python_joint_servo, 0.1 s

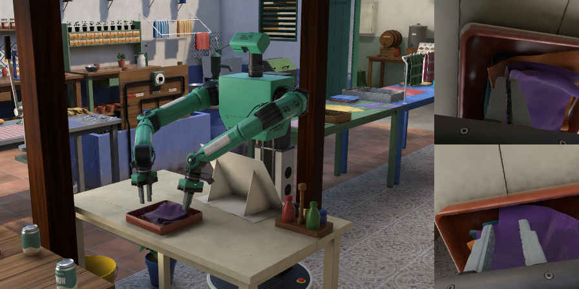R joints 72 19 -85 64 -103 79 138, 717 -101 80, 2 6 -100, -100 4 -2, 30. L joints 93 19 -124 90 75 -48 -12, 637 62 59, 26 -8 -96, 96 -4 27, 3. Torso joints 701. Base. Camera 2280 1621 887, -74 -63 -24, -64 77 -1
right.servo_j([1.265, 0.331, -1.484, 1.122, -1.804, 1.372, 2.406])
right.gripper.move(0.030)
left.servo_j([1.615, 0.324, -2.171, 1.577, 1.309, -0.842, -0.208])
left.gripper.move(0.003)
torso.move(0.701)
base.move(0.000, 0.000, 0.000)

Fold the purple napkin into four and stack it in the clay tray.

right.servo_j([1.254, 0.304, -1.491, 1.067, -1.803, 1.369, 2.381])
right.gripper.move(0.029)
left.gripper.move(0.006)
